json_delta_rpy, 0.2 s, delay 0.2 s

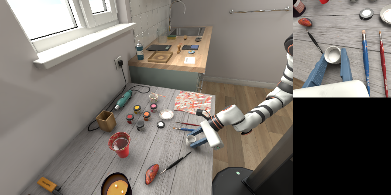R 328 -292 782, 71 -27 -65, -35 -94 1, 42. Camera 632 22 1345, -25 -76 -60, -92 38 -9

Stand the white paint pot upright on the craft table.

{"arm": {"grip": 0.60}}
